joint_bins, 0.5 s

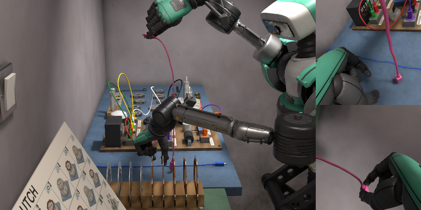R joints 136 5 -79 78 67 -88 4, 543 79 403, 60 -46 -65, 61 79 1, 1, tips 15 35 124, 16 58 125, 6 44 65, -10 42 58, -22 41 53. L joints 94 61 -83 101 107 -56 -9, 529 159 55, -18 -17 -97, -68 73 -1, 17, tips 15 -25 124, 15 -69 125, 6 -44 74, -10 -40 66, -22 -39 60. Torso joints 191. Base. Camera 514 1379 591, 1 -96 -29, -100 -1 -2

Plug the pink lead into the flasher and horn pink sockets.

128 128 128 128 128 128 128 0 128 128 128 128 128 128 128 128 128 128 128 128 128 128 128 138 143 104 183 33 151 236 45 128 128 128 128 128 128 128 128 128 128 128 128 128 128 128 128 128 128 128
